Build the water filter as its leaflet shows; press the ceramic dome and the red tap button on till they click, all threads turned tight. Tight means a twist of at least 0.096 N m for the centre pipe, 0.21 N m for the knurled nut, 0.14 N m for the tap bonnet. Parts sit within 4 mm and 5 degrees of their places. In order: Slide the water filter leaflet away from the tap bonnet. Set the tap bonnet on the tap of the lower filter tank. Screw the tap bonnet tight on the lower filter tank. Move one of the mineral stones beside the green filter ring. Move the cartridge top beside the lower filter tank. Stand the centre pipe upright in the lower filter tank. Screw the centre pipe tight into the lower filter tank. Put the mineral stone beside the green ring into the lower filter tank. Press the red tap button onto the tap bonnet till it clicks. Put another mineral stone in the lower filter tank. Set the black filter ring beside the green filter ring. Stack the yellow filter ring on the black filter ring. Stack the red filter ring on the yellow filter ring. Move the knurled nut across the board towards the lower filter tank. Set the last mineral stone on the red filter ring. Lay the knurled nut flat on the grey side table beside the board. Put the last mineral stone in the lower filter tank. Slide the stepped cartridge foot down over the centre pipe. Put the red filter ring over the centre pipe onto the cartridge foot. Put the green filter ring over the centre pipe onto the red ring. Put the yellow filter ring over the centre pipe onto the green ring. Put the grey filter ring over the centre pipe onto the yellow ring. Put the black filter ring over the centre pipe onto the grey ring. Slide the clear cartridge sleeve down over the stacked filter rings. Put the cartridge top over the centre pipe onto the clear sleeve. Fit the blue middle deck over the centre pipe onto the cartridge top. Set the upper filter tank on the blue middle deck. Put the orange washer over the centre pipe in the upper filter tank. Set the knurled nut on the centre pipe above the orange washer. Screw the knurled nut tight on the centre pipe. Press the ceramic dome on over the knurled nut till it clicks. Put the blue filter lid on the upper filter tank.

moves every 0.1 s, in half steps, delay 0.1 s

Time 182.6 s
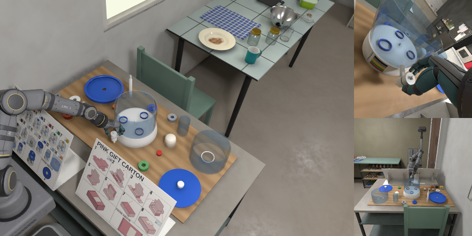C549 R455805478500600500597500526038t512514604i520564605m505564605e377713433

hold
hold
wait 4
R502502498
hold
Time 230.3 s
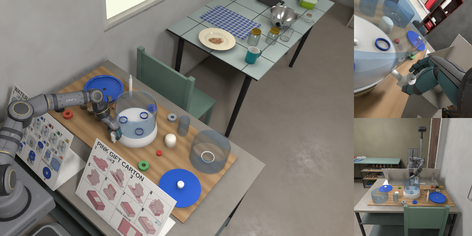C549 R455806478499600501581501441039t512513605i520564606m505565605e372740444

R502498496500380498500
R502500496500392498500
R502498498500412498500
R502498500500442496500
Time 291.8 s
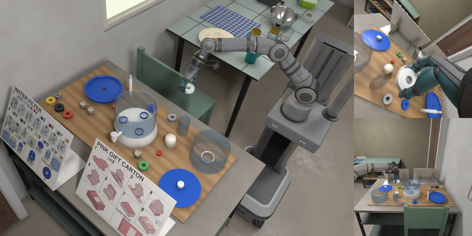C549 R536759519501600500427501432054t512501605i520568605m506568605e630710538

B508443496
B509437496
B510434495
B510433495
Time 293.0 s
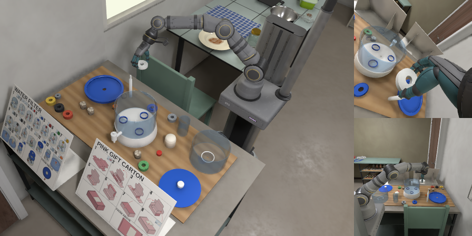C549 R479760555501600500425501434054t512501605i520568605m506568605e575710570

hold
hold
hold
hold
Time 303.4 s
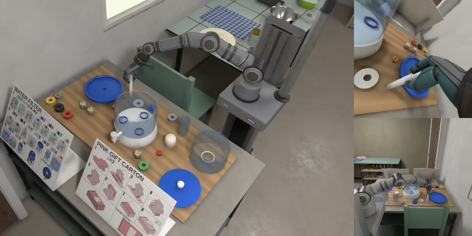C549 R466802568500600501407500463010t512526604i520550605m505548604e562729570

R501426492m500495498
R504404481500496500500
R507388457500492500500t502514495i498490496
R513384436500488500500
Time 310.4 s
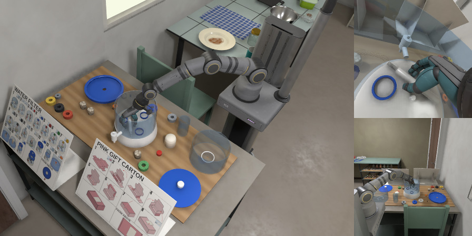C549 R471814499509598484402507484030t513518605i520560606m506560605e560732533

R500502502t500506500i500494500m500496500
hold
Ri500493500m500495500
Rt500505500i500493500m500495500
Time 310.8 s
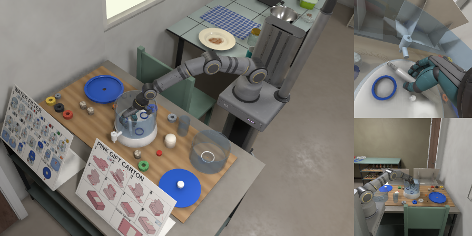C549 R471814499509598484402507484023t513522605i520556606m505558605e560732533

Rt500504500i500493500m500495500
Rt500499500m500495500
Ri499499499m500495500
Rm500495500
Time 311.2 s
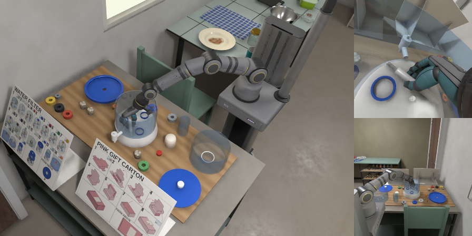C549 R471814499509598484402507484016t513523605i521551606m505553605e560732534

Rm500495500
Rm500495500
Rt500505499i500498499m500499499
Rt500510498i500496499m500497498
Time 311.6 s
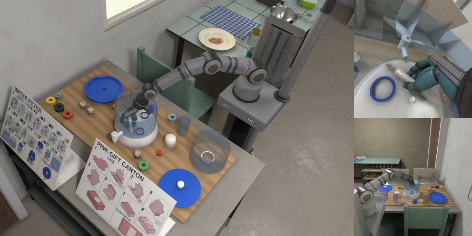C549 R471814499509598484402506484016t513521605i520551605m506550606e560732533

Rt501515496i499494498m499495497
Rt501515496i499493498m499493497
hold
hold
R500494502t501512497i499495499m500494498
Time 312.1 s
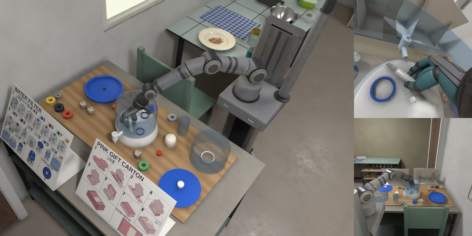C549 R471814499509598484402507484013t513524605i520549605m505550605e560732533

R498488504t501510497m500496498
R497478510
R498466514i499495498m500495498
R502450516
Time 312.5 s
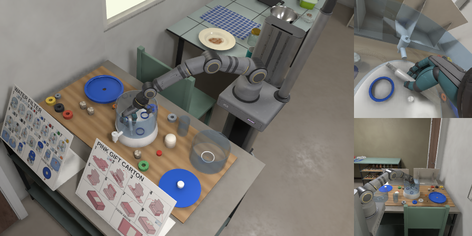C549 R471812500509598484402507484013t513524604i520550606m505550605e560731534

R508434515
R514418514
R518404512
R517394508
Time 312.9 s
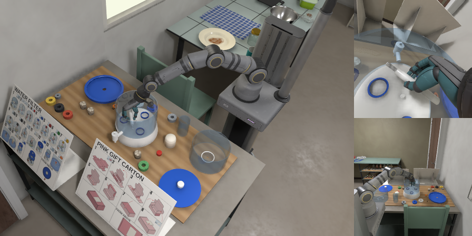C549 R472802502509598484402507484013t513524604i520549605m506550605e562724536

R515386504
R512386503
R514392496
R532416478500500500500
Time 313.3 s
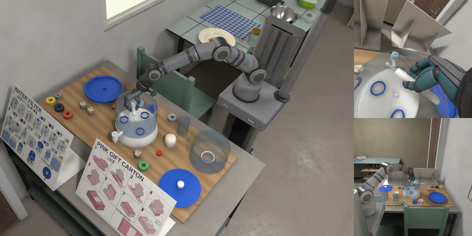C549 R475785503509598484402507484013t513524604i520549605m506550605e567714537

R553442455500502502500
R579470434500504502500
R594486424
R603496421500504500500
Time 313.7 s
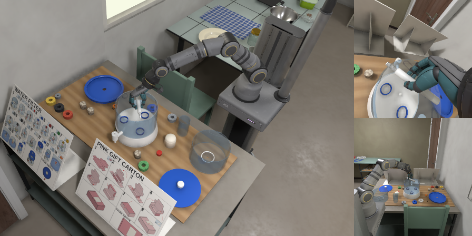C549 R481776498508598484401506484013t513524604i520549605m506550605e574706535

R608500423500504500500
R612502428500506502500
R613504432
R615512436500506502500
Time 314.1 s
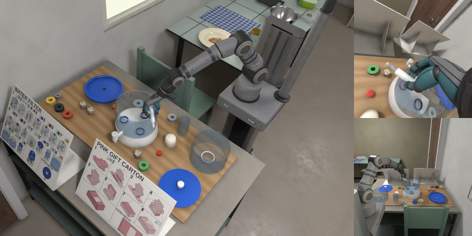C549 R499776484507598484401505487013t513524604i520549605m506550605e585698529

R616518440
R618526444500504500500
R619528450500504500500t502510498
R621528453498504500500
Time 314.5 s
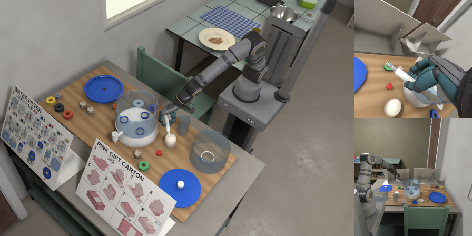C549 R517779475505598483401504490013t513524604i520549605m506550605e597694524

R622528457498504502500
R624528459500504502500
R627528463500504502500
R627528465500504500500
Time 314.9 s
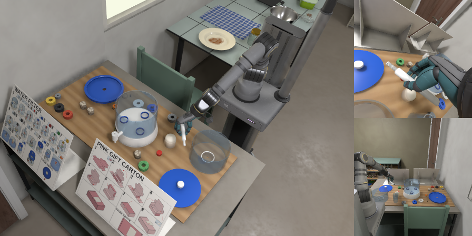C549 R536784468504598483400503492013t513523605i520549605m506550605e609692520

R627528471500504500500
R628526473500504500500
R628526477500504502500
R631526481500504502500
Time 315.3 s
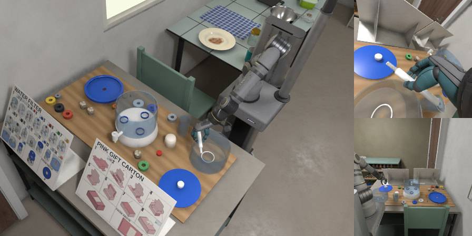C549 R556788463503598483400502494013t513523605i520549605m506550605e622692518

R631526484500504502500e576508509
R631526486500504502500e570508514
R630526491500504502500
R628524493498504500500
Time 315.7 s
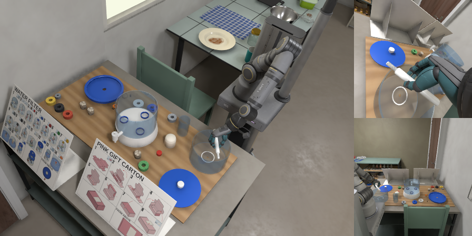C549 R576792460501598483400501496013t513523605i520549605m506550605e635693518

R628526495500504500500
R627534497500504500500
R621546500
R609566501500502500500
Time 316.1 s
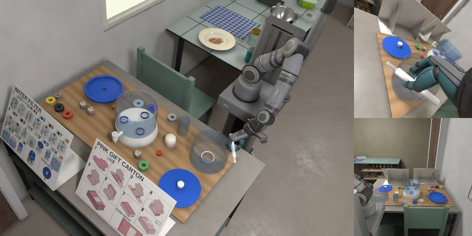C549 R597797459500598482400500499013t513523605i520549605m506550605e644695521

R595582503500502500500
R585598504500502500500
R575604505500502500500
R559604505t501513497i499494498
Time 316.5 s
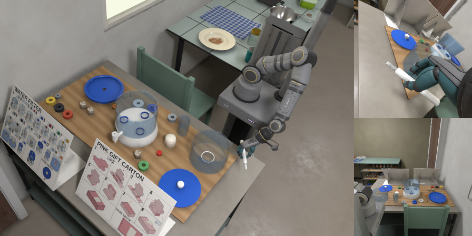C549 R612809459499598482400499500013t513523605i520549605m506550605e655703518

R541594505t501514496i498493497m499494497
R523578503t501515496
R508558503
R500534502
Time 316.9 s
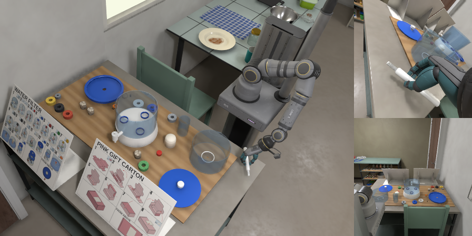C549 R619824460499598482400499500013t513524605i519549605m505549605e663714513

hold
R498504500
hold
hold
hold
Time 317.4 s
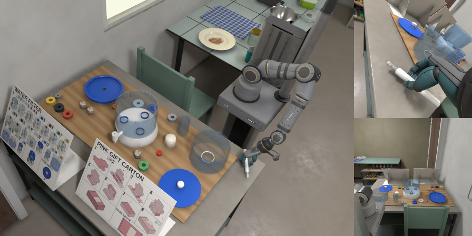C549 R619827460500598482400500500013t513524605i519549605m505549605e665718512

hold
R496498498
hold
hold
R498498500
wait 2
R498504500
R498510500498502500500
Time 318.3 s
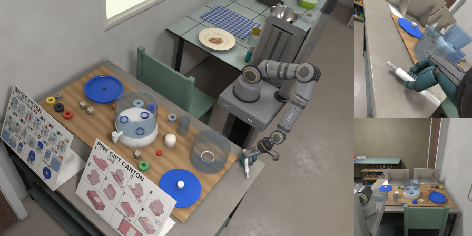C549 R619827460500598482400500500013t513524605i519549605m505549605e664718512

R498516500t500514496
R498518500498500498500
R498518500
R498516500
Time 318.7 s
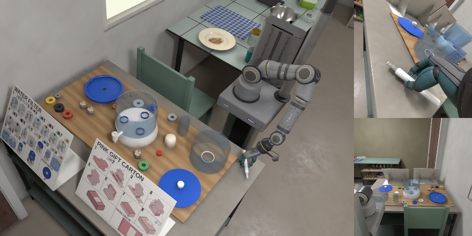C549 R619829460499598482400499501013t513524605i519549605m505549605e665719511

R498512500
hold
R498502500
hold
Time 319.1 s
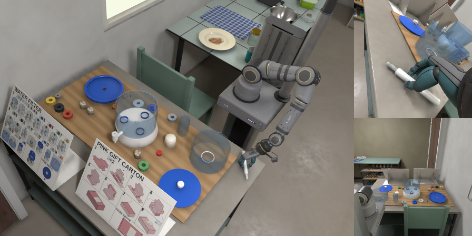C549 R619831460500598481400500500013t512524605i519549605m505549605e666721510

hold
hold
Rt500509498i500495499m500497499
Rt500503500i500498500m500499500
Rt500499500i500501500m500501500
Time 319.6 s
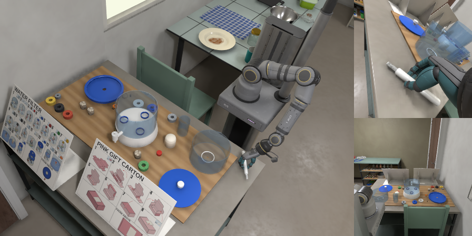C549 R619831460500598481400500500013t512524605i519549605m505550605e666721510

Rt500499500
Rt500499500i500502500m500502500
Rt500498500i500503500m500503500
Rt500495499i500507500m500507500
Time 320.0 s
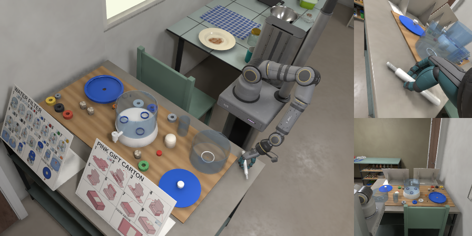C549 R619831460500598481400500500017t512522605i519551605m505551605e666721510

Ri500507500m500508500
Rt500498500i500506500
hold
R500500500502500500500t501501500
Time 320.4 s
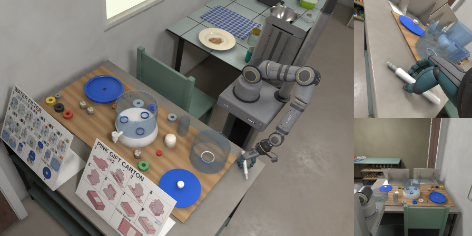C549 R619831460500598481400500500028t512518604i519558605m505558605e666721510

R501498494518502500500
R505498487534504500500m501500500
R504496481548504500500
R502496480554504500500
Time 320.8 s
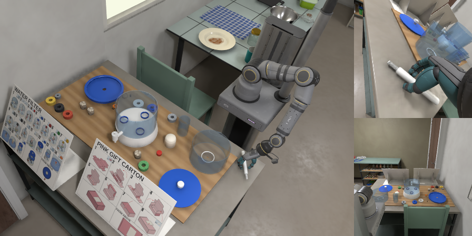C549 R619831459500599488400500501029t513518604i519560605m505560605e663720508

R500496480556502499500
R498498480558500497500
R500500480556500497500
R498500480556500497500
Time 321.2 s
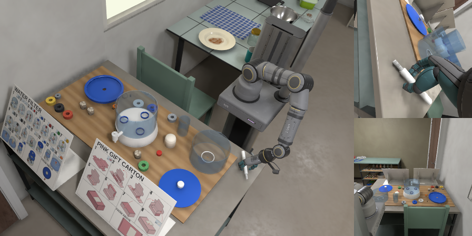C549 R620831457499599514400499503029t513519604i519560605m506560605e653723499

R500502482556500497500
R498502482556500497500
R498502482556500497500
R498502482554500498500
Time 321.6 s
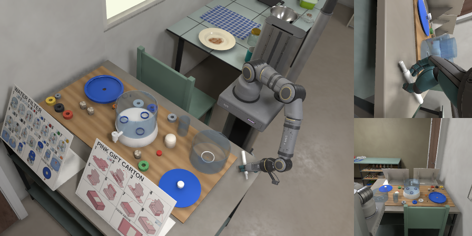C549 R620831455500590543400499502029t513519604i519560605m506560605e647733491

R499500488540500499500
hold
Ri501500500
hold
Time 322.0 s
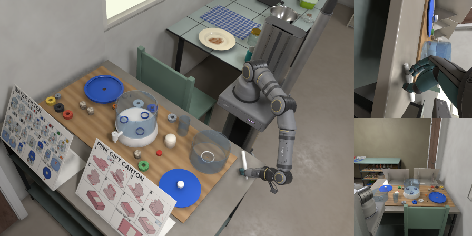C549 R619831453501575566400500502029t513519604i519560605m506560605e641747487

hold
R498500500
Rt500503500i500498500m500497500
Rt500505500i500495500m500495500
R498500500m500495500
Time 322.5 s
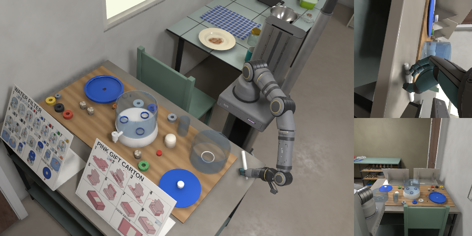C549 R619831453501574567400500502026t513520604i520559605m506559605e641747486

Rt500504500i500495500m500495500
R498502500t500504500i500495500m500495500
Rt500504500i500495500m500495500
Rt500504500i500495500m500494500
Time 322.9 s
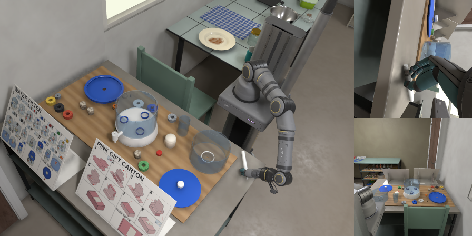C549 R619831453501574567400499502015t513525604i520553605m506552605e641747486

Rt500499500i500499500m500494500
Rt500504499i500497499m499498499
Rt501511496i499494498m499497497
Rt502518494i499492497m499494496
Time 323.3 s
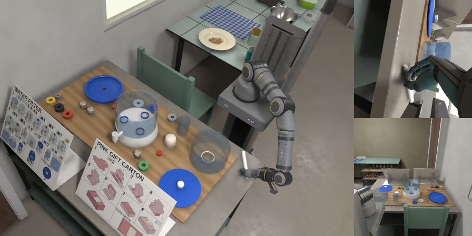C549 R619831453501574567400499502013t513525605i520552605m505549606e641748486

Rt502519494i499491497m500493496
Rt502517494m500492496
hold
hold
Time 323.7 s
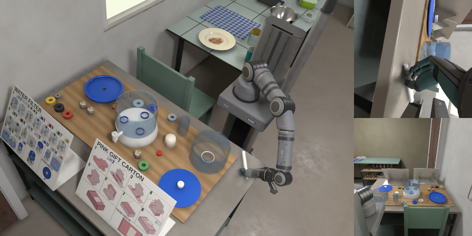C549 R619831453501574567400499502011t513527604i520552605m506550605e641748486

R498494500i498491497m499491496
R498484500
R498468500
R496452500t501511497i499493498m499494497
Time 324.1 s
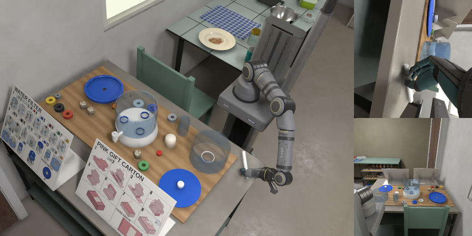C549 R619830453501574567400499502011t513527604i520552605m505550605e641747486

R487440493496498498500
R474428485492496499500
R459414475488494499500m500495498
R448402470484494500500
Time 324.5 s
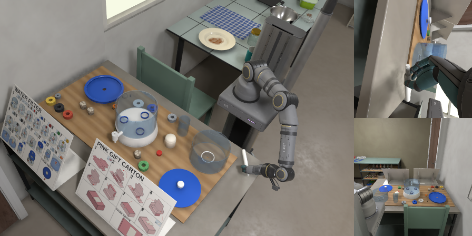C549 R617821451501576565400500501011t512527604i520552605m505549605e641740487

R444392468482492500500
R440388469482492500500
R440388469482490500500
R436390467482490500500t502512496
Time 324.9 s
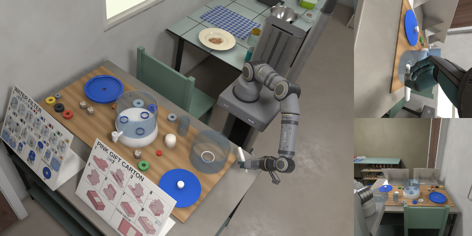C549 R609805446498582557400500497011t512527604i520552605m505549605e639727490

R425402465476488499500t502514495i498492497m500494497
R411418462471488497500t502516495i498491497m500493497
R399434462467484496500t502516494m500492496
R389448463463482496500
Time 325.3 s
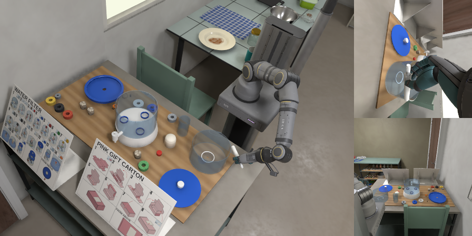C549 R597790440496589546400500491010t512527604i520552605m505549605e635716494

R383454467461480495500t502511497i499493498m500495498
R380456472459480495500t502512496i499492497m499494497
R377454480457480493500t502514495i499491497
R378454488457480491500t502516494i498490496m499493496
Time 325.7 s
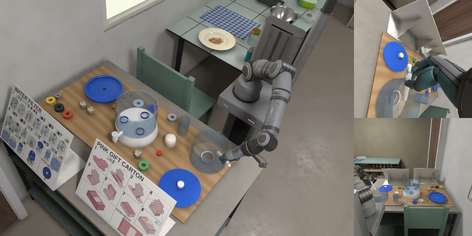C549 R581784435494596529402500482010t513527604i520552606m506549605e629708499

R375454501454478489500m500493497
R376452509454478487500
R375452519454478485500
R379452528456478483500
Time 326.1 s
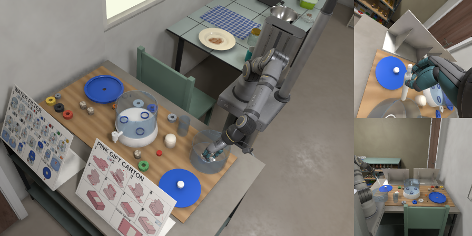C549 R560776433499600503405500470010t513528604i520552605m505549605e620700506

R380454538456478483500
R383454548455478481500
R386454558455478481500
R389452565457478481500
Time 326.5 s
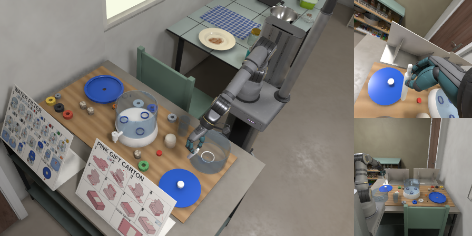C549 R543770438510597480409501458010t513528604i520552605m506549605e608694516

R394454575459480481500
R399452580461480480500
R404454588461480478500
R406454594461480478500
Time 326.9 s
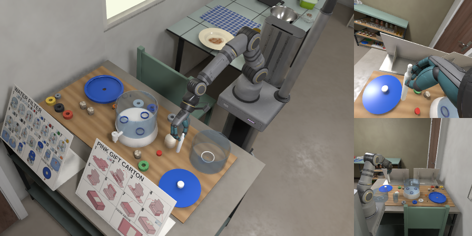C549 R527763449523590462414501449010t513528604i520552605m506549605e593694531

R411456601463480478500
R418460604465480478500
R425464601469482479500t502513496i499491497m499494498
R435470596474484481500t502514495i499490497m499494497
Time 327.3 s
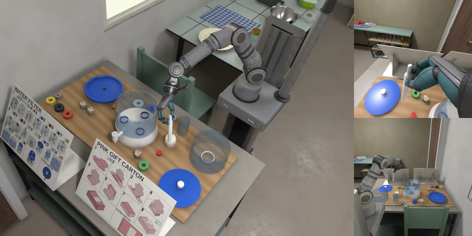C549 R516757462536579451419500441010t513528604i520552605m506549605e581698543

R449476581478488484500t502510497i499492498m500496498
R461482563484490486500
R477490541
hold
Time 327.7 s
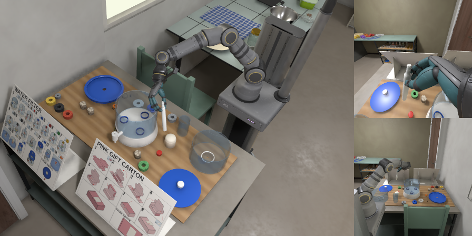C549 R507752476548568444424499435010t513527604i521552606m505549605e574704550

hold
hold
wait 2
R500500498498500500500
R495498505500502500500
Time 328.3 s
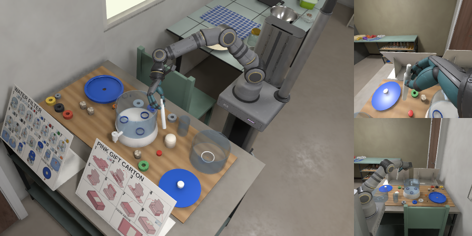C549 R506752478549566444425499434010t513527604i521552606m505549605e573705551

R482496518502504502500
R464492536505510505500
R446490557509514509500
R430490573511518511500
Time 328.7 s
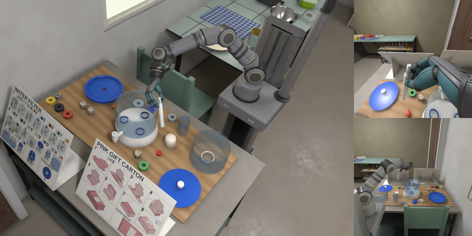C549 R503751481547568443423499436010t513527604i521552606m505549605e572706551

R419494584514522512500
R418514586514522512500
R425546577511520511500
R436578568511518509500
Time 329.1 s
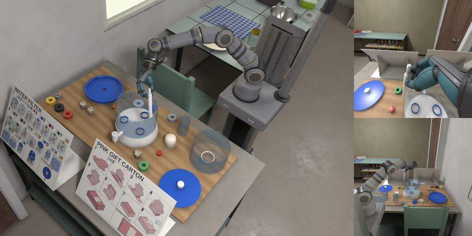C549 R491751494536574443417498445010t513527604i521552606m505549605e571708553

R443600559509516507500
R450606554509514507500
R455598548509512507500
R462584539509510505500t502512497i498491497m500497499
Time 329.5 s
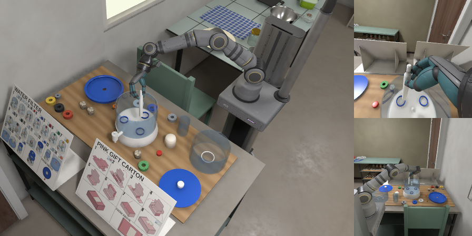C549 R482766504528578444412497452010t513527604i521552606m505549605e566714555

R471564530507508505500t502511497
R480546520
hold
hold
